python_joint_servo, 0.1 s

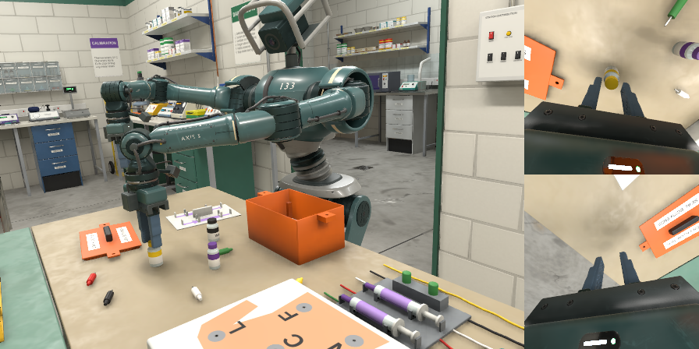R joints 109 53 -104 96 -79 91 -98, 479 -283 167, -1 0 -100, 65 76 -1, 30. L joints 87 8 -93 45 90 -86 36, 612 92 62, 0 0 -100, 2 100 0, 36. Torso joints 384. Base. Camera 971 850 383, -66 -71 -24, -72 69 -7
right.servo_j([1.897, 0.930, -1.807, 1.675, -1.376, 1.585, -1.712])
right.gripper.move(0.030)
left.servo_j([1.520, 0.146, -1.619, 0.788, 1.569, -1.494, 0.620])
left.gripper.move(0.036)
torso.move(0.384)
base.move(0.000, 0.000, 0.000)

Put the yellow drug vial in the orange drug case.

left.servo_j([1.513, 0.148, -1.620, 0.791, 1.565, -1.487, 0.622])
